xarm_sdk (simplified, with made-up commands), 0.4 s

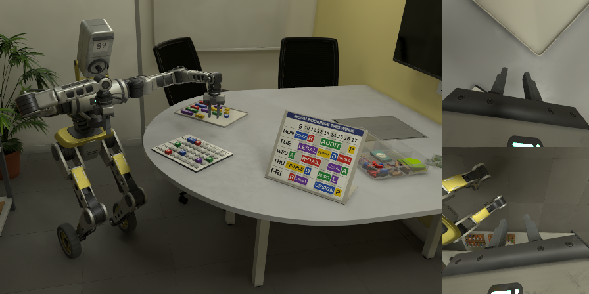R 329 -98 172, 0 0 -100, 97 -25 0, 35. L 325 531 81, 1 -1 -100, 79 62 0, 33. Base. Camera 1829 -867 896, -64 63 -44, 68 73 4
right.set_servo_cartesian([329.1, -97.8, 172.2, 179.9, -0.2, 75.8])
right.set_gripper_position(272)
left.set_servo_cartesian([325.4, 530.5, 81.3, 179.9, 0.4, 128.2])
left.set_gripper_position(255)
base.move(0.0, 0.0, 0.0)

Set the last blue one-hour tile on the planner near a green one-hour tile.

right.set_servo_cartesian([328.9, -98.0, 172.3, 179.9, -0.1, 75.8])
left.set_servo_cartesian([275.2, 645.1, 79.3, 180.0, 0.1, 171.6])
base.move(-0.2, 0.0, 0.0)
